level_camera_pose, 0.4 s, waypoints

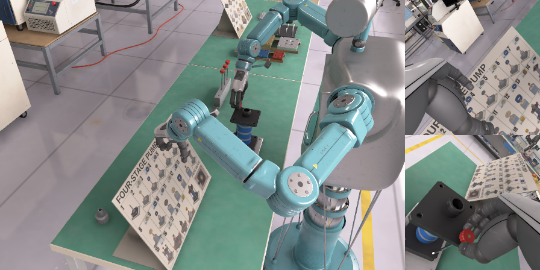R 147 795 1219, 0 100 0, -47 0 -88, 16, tips 15 31 124, 24 63 125, 6 60 124. L -81 675 782, 9 99 11, 79 0 -61, 44, tips 15 -6 124, 15 -87 125, 6 -44 74. Base. Camera 1783, 0 62 79, 100 0 0
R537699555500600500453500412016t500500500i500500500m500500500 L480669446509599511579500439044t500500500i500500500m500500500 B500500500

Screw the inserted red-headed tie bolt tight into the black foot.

R537699554500600500422500437001t503516495i499492498m500494499 L480669445509599511579500439044
